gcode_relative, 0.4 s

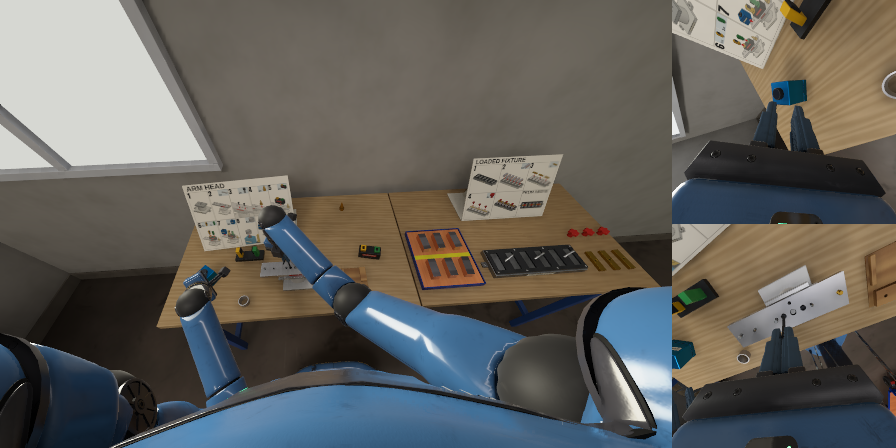R 506 146 172, 0 0 -100, -25 -97 0, 4. L 450 431 143, 61 36 -71, -59 -38 -71, 22. Base. Camera 104 -5 889, 60 -4 -80, -7 -100 0

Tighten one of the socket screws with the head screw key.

T1 G91 G1 X-0.2 Y-0.9 Z-8.0 A-0.1 B0.0 C9.1 S0.0
